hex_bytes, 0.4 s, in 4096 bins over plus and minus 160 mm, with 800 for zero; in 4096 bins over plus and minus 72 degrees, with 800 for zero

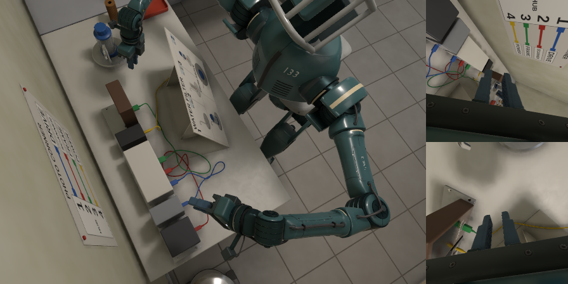R -239 990 675, -11 98 -14, 39 17 91, 19. L 12 783 112, -77 55 32, -48 -83 29, 19. Base. Camera 1134, 7 94 34, 100 -7 0

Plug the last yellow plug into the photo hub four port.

8C2C4E7C57DA7B5B77D4E800800800800800800D47800800800
